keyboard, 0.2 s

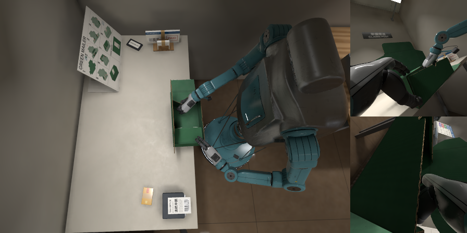R 54 1192 462, -55 78 29, -47 -1 -88, 0, tips 14 35 106, 22 48 106, 6 48 64. L 187 1154 235, -42 60 68, 60 75 -29, 77, tips 15 -3 124, 21 -94 125, 4 -97 125. Base. Camera 1218, 3 95 32, 100 -3 0

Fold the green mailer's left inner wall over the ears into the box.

R> a3 r10 L> a1 r4 s1 j1 x17 index 0 2 0 middle 0 3 0
